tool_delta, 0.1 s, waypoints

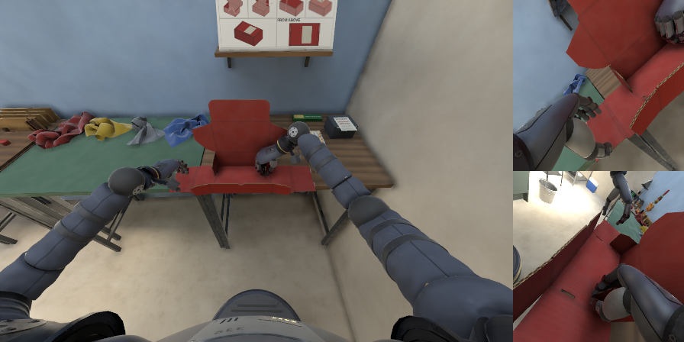R 37 540 465, 0 100 2, -100 0 2, 0, tips 16 38 123, 20 54 124, 5 50 124, -12 49 121, -25 51 109. L -282 503 400, 3 98 21, -15 21 -97, 57, tips 15 -11 125, 21 -83 125, 4 -83 125, -13 -84 122, -28 -85 109. Base. Head 1 49. Camera 1426, 0 75 66, 100 0 0

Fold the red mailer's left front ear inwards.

R499499513501502500501t500510497i500495498m500499500r499501500l498501500 L501504504503501503501t500500500i500500500m500500500r500500500l500500500 B500500500 E499500
